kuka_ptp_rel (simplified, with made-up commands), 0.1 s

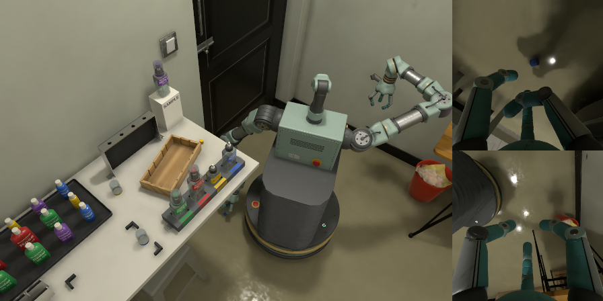R joints 125 54 -110 110 -105 113 -97, 430 -296 751, -1 -1 -100, 37 -93 0, 46, tips 0 -31 146, 27 16 146, -27 16 147. L joints 15 38 -127 71 -162 41 53, -74 388 78, -36 21 -91, 78 -46 -42, 39, tips 0 -27 100, 24 -14 147, -24 -14 147. Torso joints 14. Base. Camera -1084 -22 1958, 60 24 -77, 35 -94 -2

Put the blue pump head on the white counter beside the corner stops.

R: GRIP(46.9)
L: PTP_REL {A1 -0.83, A2 -1.34, A3 0.27, A4 -3.20, A5 1.33, A6 -1.83, A7 -0.90}
L: GRIP(38.4)
L: SET_thumb({thumb_x 0.0, thumb_y 0.6, thumb_z -1.5})
